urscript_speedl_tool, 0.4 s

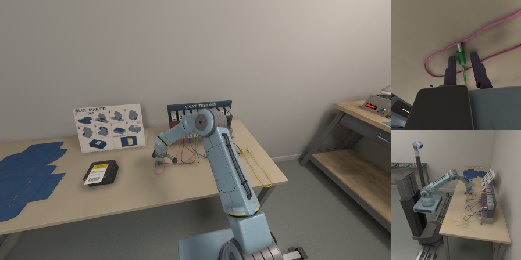R -224 654 514, -26 97 2, 8 0 100, 26. Base. Camera 671, 0 61 79, 100 0 0

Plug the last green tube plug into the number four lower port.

speedl(in_tool([0.000, 0.003, 0.003, 0.00, 0.00, 0.00]), a=5)
rq_move(255)
set_base([0.000, 0.000, 0.000])
